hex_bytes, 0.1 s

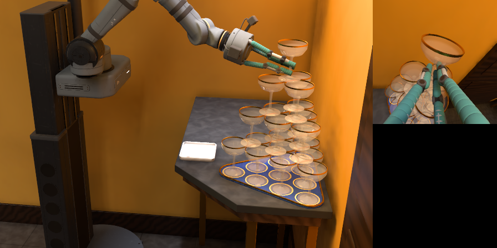R 312 424 1380, 89 28 -36, 3 -83 -56, 15. Base. Camera 801, 0 40 91, 100 -1 0

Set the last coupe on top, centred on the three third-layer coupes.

800800800800800800CDD800800800
